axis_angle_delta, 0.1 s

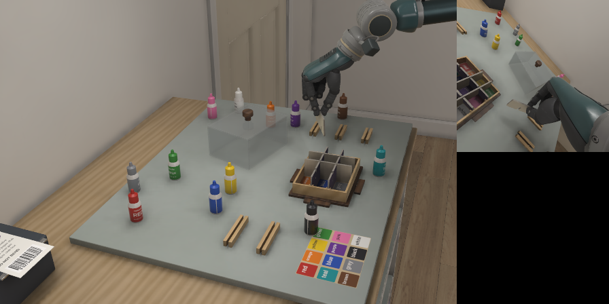R 485 -358 102, 1 2 -100, 96 28 1, 0, tips 15 38 124, 17 51 126, 7 44 69, -10 40 62, -21 40 56. Base. Camera 222 691 596, 37 -79 -48, -92 -40 -5

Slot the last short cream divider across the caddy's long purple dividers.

position: -0.7 2.2 0.4; rotation: 0.06 -0.04 1.00 9.5; thumb: 0.2 1.1 -0.4; index: 0.2 -1.1 -0.4; middle: 0.0 0.0 -0.2; ring: 0.0 0.0 -0.2; little: 0.0 0.0 -0.2
base: 0.0 0.0 0.0
